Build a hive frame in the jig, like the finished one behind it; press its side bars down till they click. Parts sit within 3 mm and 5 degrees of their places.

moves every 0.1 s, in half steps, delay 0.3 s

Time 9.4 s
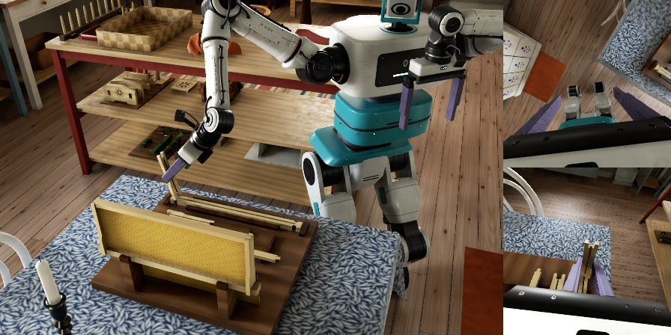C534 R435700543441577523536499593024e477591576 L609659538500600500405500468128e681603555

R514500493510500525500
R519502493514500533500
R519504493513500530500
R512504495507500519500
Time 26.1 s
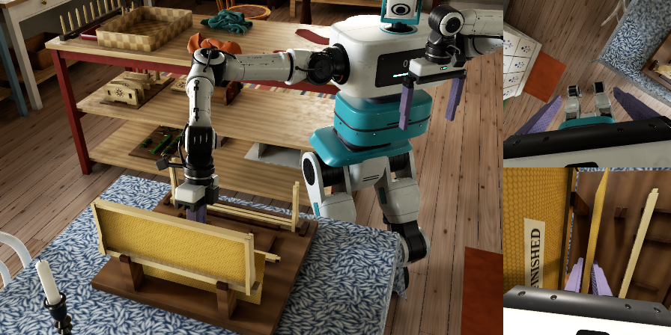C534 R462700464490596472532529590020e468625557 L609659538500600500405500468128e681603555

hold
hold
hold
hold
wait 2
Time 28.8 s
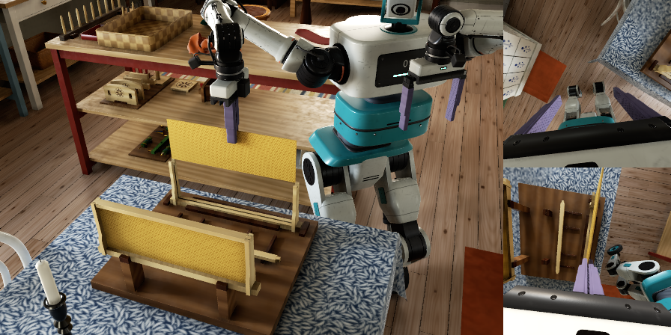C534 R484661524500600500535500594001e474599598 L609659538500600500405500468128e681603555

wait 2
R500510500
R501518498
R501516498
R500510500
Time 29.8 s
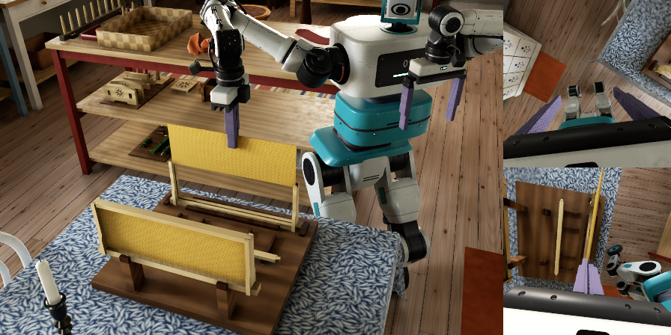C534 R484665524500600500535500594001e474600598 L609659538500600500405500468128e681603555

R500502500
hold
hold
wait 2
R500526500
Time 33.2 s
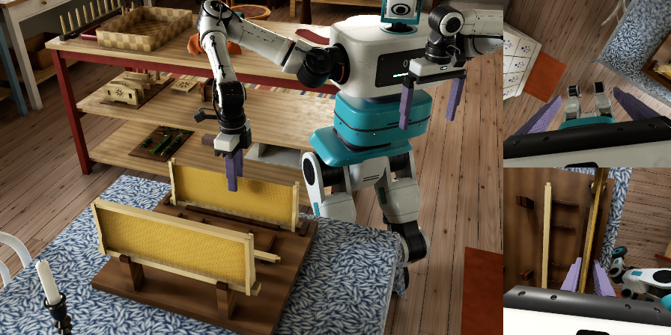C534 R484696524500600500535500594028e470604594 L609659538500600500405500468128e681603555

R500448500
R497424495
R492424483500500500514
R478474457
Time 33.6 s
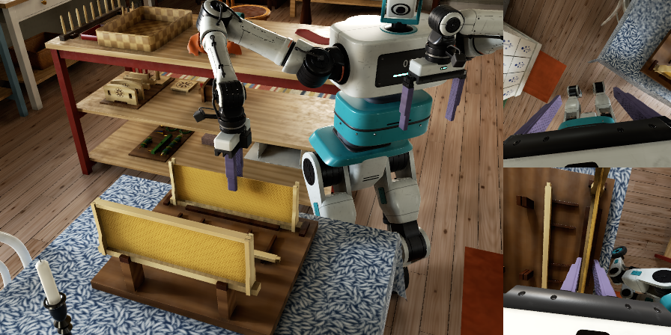C534 R484694524500600500535500594028e471604594 L609659538500600500405500468128e681603555

R468536434
R461568419
R461570419
R463568422
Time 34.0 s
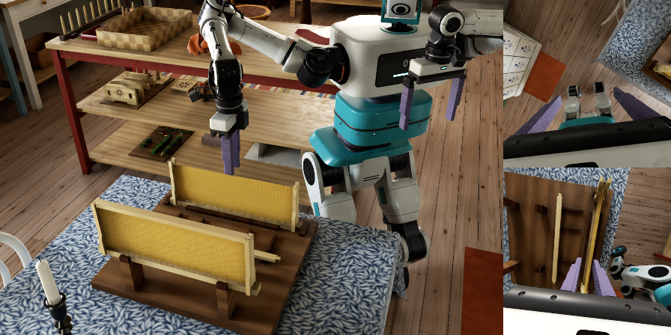C534 R481682520500600500535500594030e471603593 L609659538500600500405500468128e681603555

R462568426
R469568438
R477564455
R488556476
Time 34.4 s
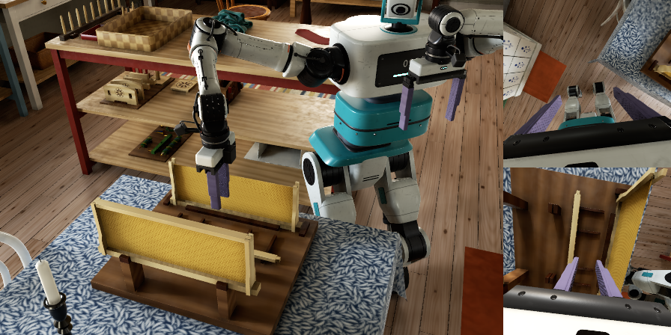C534 R474696502501600501535499594042e467612575 L609659538500600500405500468128e681603555

R496544491
R499524498
R500508500500502500500
hold
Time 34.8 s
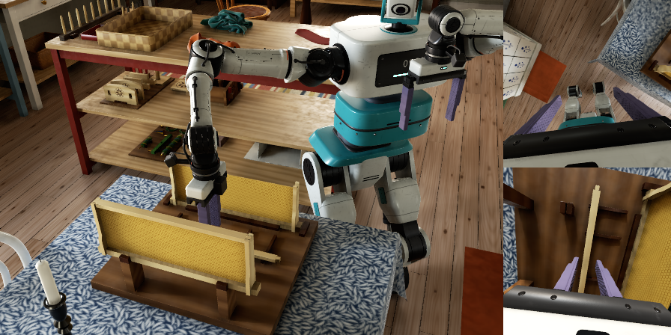C534 R469710492500600501535499594042e466622564 L609659538500600500405500468128e681603555

R500500500
R500502500500500500492
R500516500
R500532500
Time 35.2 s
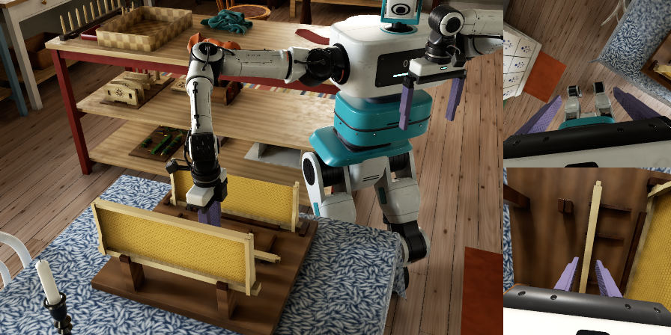C534 R469713492500600500536499593042e466623563 L609659538500600500405500468128e681603555

R498536499
R498530499
R500516500
hold
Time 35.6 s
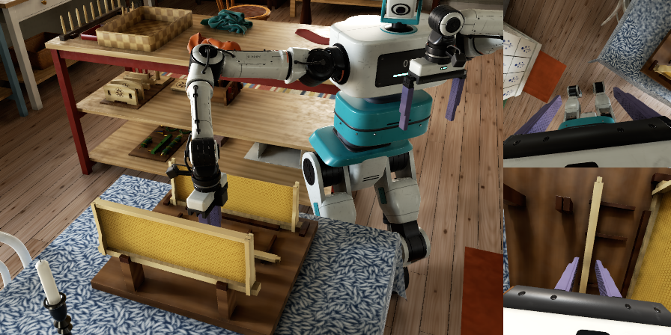C534 R469717492500600501536499593034e466624563 L609659538500600500405500468128e681603555

hold
R500500500500500500466
hold
hold
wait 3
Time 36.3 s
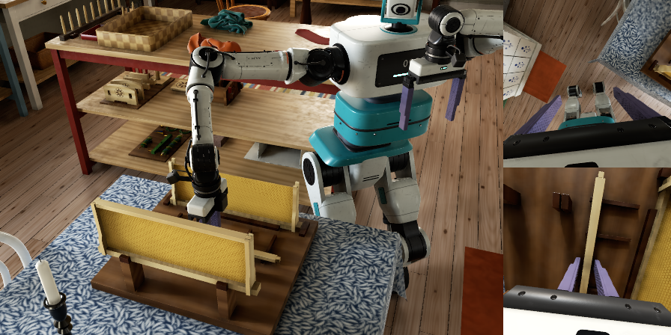C534 R469720492500600501536499593034e466626562 L609659538500600500405500468128e681603555

hold
hold
R500470500
R503438505
R511418528
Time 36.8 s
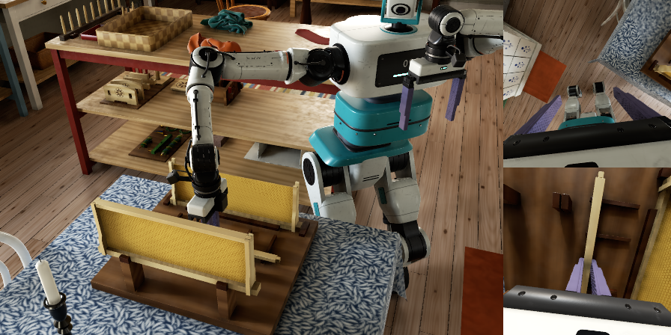C534 R469720492500600501536499593017e466626562 L609659538500600500405500468128e681603555

R520412551
R528412567e507438574
R533418579
R534420583501498498500
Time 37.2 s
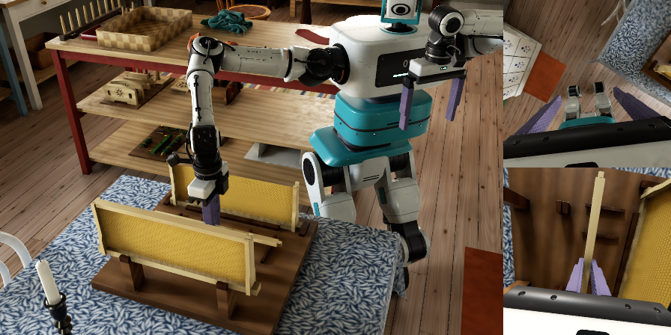C534 R470707496500600500536500593017e466620566 L609659538500600500405500468128e681603555

R534422583
R531430579502500499500
R526446567
R518484542
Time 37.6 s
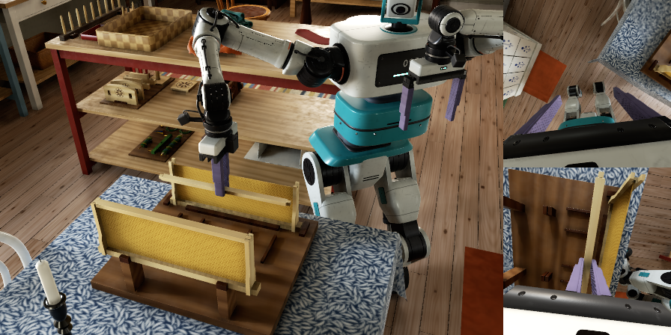C534 R477689513500600499535501594017e469607584 L609659538500600500405500468128e681603555

R507518519
R501524504
R500512500
hold
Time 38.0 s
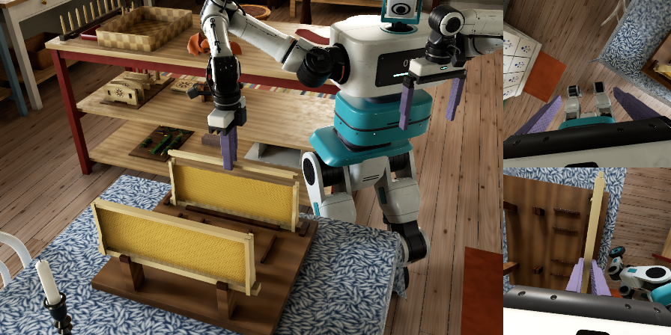C534 R481681525500600500535500594017e473601598 L609659538500600500405500468128e681603555

hold
hold
R500500500
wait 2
R498506501
R498510501501500502500
R500510500503500503500
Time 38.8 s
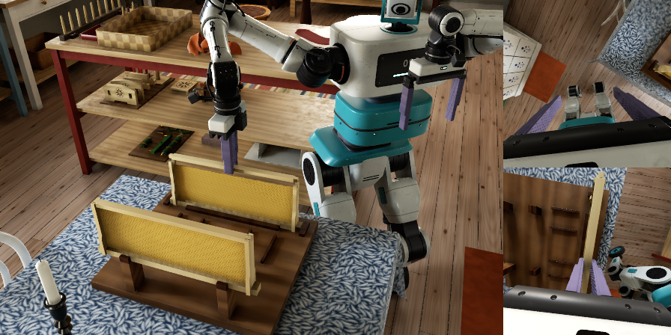C534 R481684525500600500535500594017e473601598 L609659538500600500405500468128e681603555

R500510500501500502500
R502508499
R502504499
R502506499499500498500
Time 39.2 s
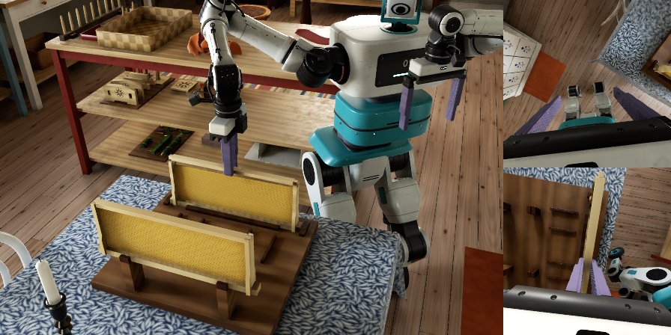C534 R481686525499600502535499594017e473601597 L609659538500600500405500468128e681603555

R502510501499500496500
R500512500
R498512499
R498508499
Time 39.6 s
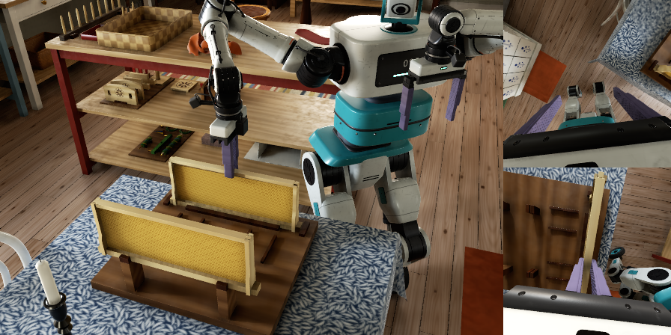C534 R481687525500600501535499594017e473601597 L609659538500600500405500468128e681603555

hold
hold
R500504500
R500502500500500500525
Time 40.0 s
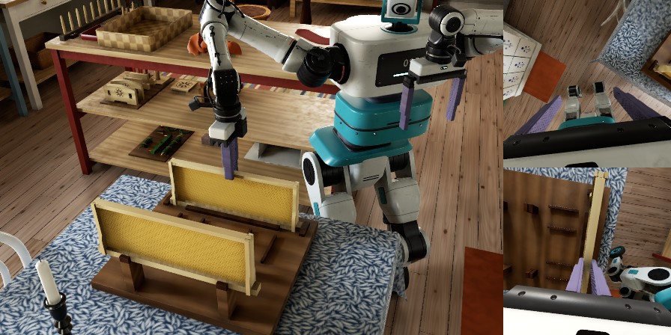C534 R481688525500600501535499594017e472602596 L609659538500600500405500468128e681603555

hold
R500500500
hold
R500496500
R500476500
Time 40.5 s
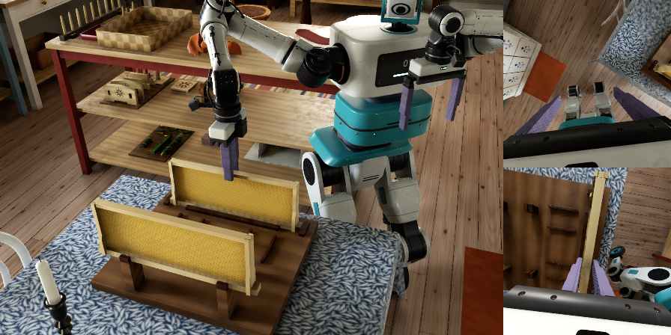C534 R481689525500600501535499594036e472602596 L609659538500600500405500468128e681603555

R500452500
R500430500
R498418499
R500420500e500502506
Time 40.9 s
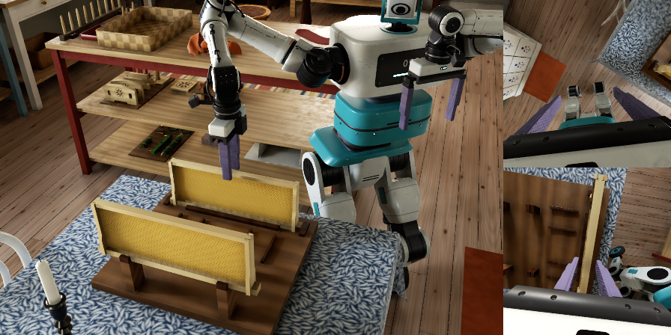C534 R481685525500600501535499594042e473601597 L609659538500600500405500468128e681603555

R500430500e490520499
R500446500e491516495
R500462500
R500478500
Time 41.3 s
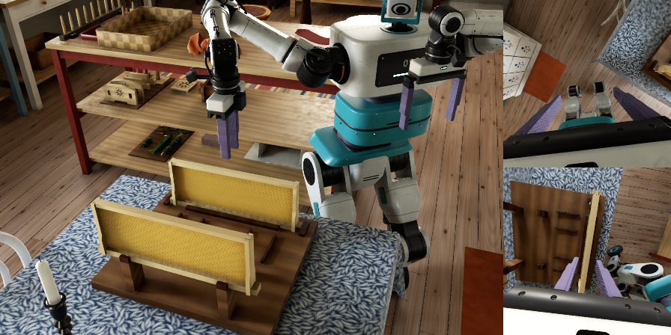C534 R481668525500600500535500594042e474600599 L609659538500600500405500468128e681603555

hold
hold
hold
hold
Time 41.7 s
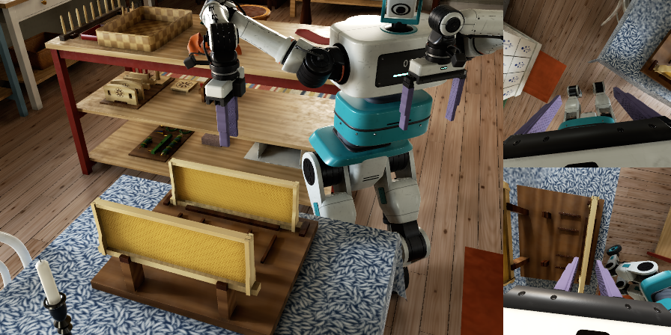C534 R481661525500600501535499594042e473601599 L609659538500600500405500468128e681603555

hold
hold
hold
hold
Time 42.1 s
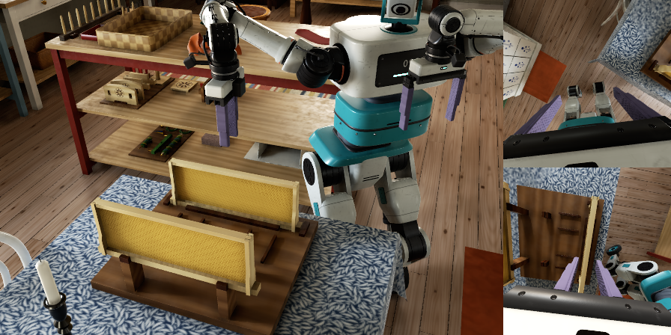C534 R481661525500600501535499594042e473601599 L609659538500600500405500468128e681603555

hold
hold
hold
hold
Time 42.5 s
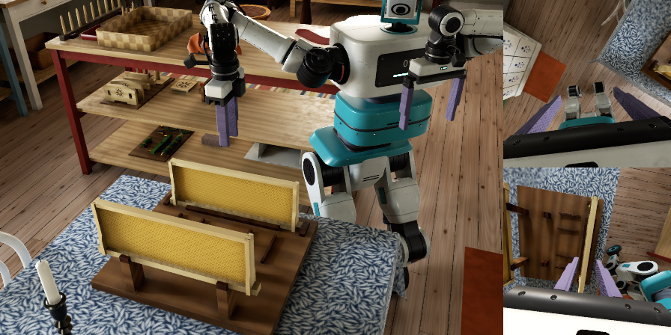C534 R481661525500600501535499594042e473601599 L609659538500600500405500468128e681603555

done
